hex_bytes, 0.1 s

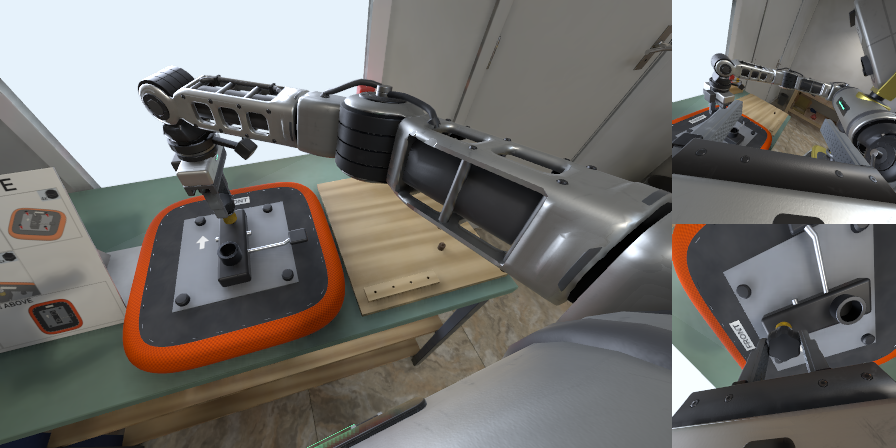R -225 370 366, 0 100 0, 12 0 -99, 42. L -346 103 43, 83 7 55, 55 -17 -82, 110. Base. Head -21 50. Camera 519, 0 77 64, 100 0 0

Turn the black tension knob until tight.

8007FF8007F4804AB2A27800800800800800800000800800800800800
